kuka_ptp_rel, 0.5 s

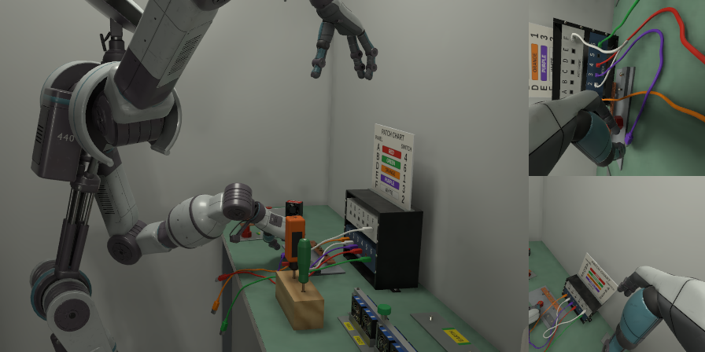R joints 20 122 22 123 108 -66 43, 500 -334 1456, 0 0 -100, 100 0 0, 119, tips 21 -14 152, 30 130 154, 6 130 155. L joints 28 13 -52 122 -27 -89 -7, 554 -16 921, 46 56 -70, -77 63 0, 8, tips 21 -38 153, 23 -78 155, 9 -55 93. Torso joints 543. Base. Camera -346 -1419 1470, 50 85 -19, 86 -50 2

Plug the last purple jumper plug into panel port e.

R: PTP_REL {A1 -0.02, A2 -0.05, A3 -0.04, A4 -0.05, A5 -0.02, A6 0.00, A7 -0.06}
L: PTP_REL {A1 -2.18, A2 0.72, A3 0.79, A4 0.01, A5 -1.71, A6 3.37, A7 4.26}
L: GRIP(11.2)
